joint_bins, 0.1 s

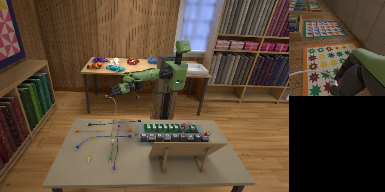R joints 14 87 97 -77 29, 441 -716 1274, -13 -92 -38, 75 -34 57, 2, tips 15 34 124, 16 58 125, 7 45 63, -10 43 56. Torso joints 694. Base. Camera 1403 -887 1801, -81 34 -47, 36 93 6

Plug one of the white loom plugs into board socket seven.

129 132 136 134 124 0 128 128 128 128 128 128 128 128 128 128 128 128 128 128 128 128
